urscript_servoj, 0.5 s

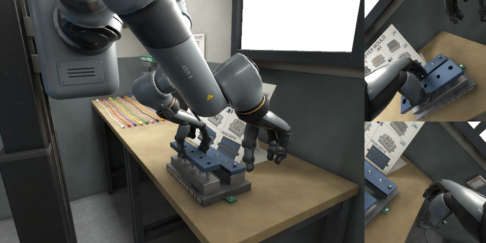R joints 75 120 -124 141 16 -22 71, 401 -342 148, -1 -1 -100, 98 18 -1, 60, tips 16 8 124, 27 85 124, 6 85 125, -13 40 66. L joints 108 -2 -101 98 -114 82 -44, 311 -150 108, 3 3 -100, -99 -13 -3, 44, tips 16 -17 124, 26 -78 125, 6 -78 125, -14 -42 56. Torso joints 710. Base. Camera 55 -765 409, 33 89 -30, 94 -35 -3
servoj([1.3148, 2.1004, -2.1584, 2.4610, 0.2833, -0.3790, 1.2465]) # right
rq_move(94) # right
set_thumb([0.016, 0.008, 0.124]) # right
set_index([0.027, 0.085, 0.124]) # right
set_middle([0.006, 0.085, 0.125]) # right
set_ring([-0.013, 0.040, 0.066]) # right
servoj([1.8833, -0.0402, -1.7637, 1.7143, -1.9896, 1.4396, -0.7737]) # left
rq_move(138) # left
set_thumb([0.016, -0.017, 0.124]) # left
set_index([0.026, -0.078, 0.125]) # left
set_middle([0.006, -0.078, 0.125]) # left
set_ring([-0.014, -0.042, 0.056]) # left
set_torso([0.710])
set_base([0.000, 0.000, 0.0000])

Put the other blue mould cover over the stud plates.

servoj([1.3143, 2.1031, -2.1582, 2.4637, 0.2829, -0.3796, 1.2454]) # right
rq_move(96) # right
set_middle([0.006, 0.085, 0.124]) # right
servoj([1.7947, -0.0372, -1.7472, 1.7044, -2.0646, 1.4923, -0.7968]) # left
rq_move(177) # left
set_thumb([0.020, -0.046, 0.115]) # left
set_index([0.025, -0.061, 0.122]) # left
set_middle([0.006, -0.062, 0.120]) # left
set_ring([-0.013, -0.042, 0.057]) # left
set_base([0.000, 0.000, -0.0001])
